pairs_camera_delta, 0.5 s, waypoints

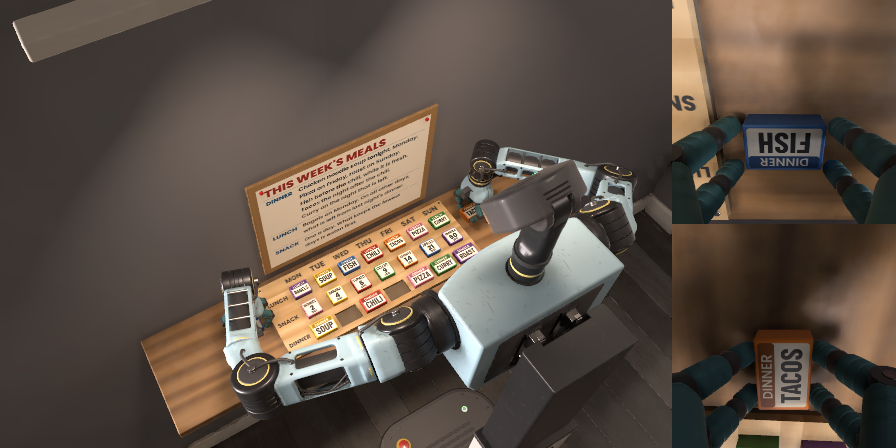R 380 -40 1773, 3 58 81, 55 67 -50, 34, tips 19 -25 130, 19 25 131, -19 25 131, -19 -26 131. L -216 252 1587, 0 54 84, -87 41 -27, 63, tips 19 39 131, 19 -39 131, -19 -39 131, -19 39 131. Base. Camera 1461, -3 -58 -82

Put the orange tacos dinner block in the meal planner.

R: position x=-50 y=+17 z=-70 rotation rx=+0.1 ry=+0.6 rz=+1.0 grip=-15 thumb thumb_x=+0 thumb_y=+16 thumb_z=-5 index index_x=+0 index_y=-24 index_z=-9 middle middle_x=+0 middle_y=-24 middle_z=-9 ring ring_x=+0 ring_y=+24 ring_z=-8 | L: position x=+0 y=-14 z=-19 rotation rx=-0.7 ry=+11.4 rz=+16.5 grip=+1 thumb thumb_x=+0 thumb_y=+0 thumb_z=+0 index index_x=+0 index_y=+0 index_z=+0 middle middle_x=+0 middle_y=+0 middle_z=+0 ring ring_x=+0 ring_y=+0 ring_z=+0 | base forward=+0 left=+0 turn_left=+0.0
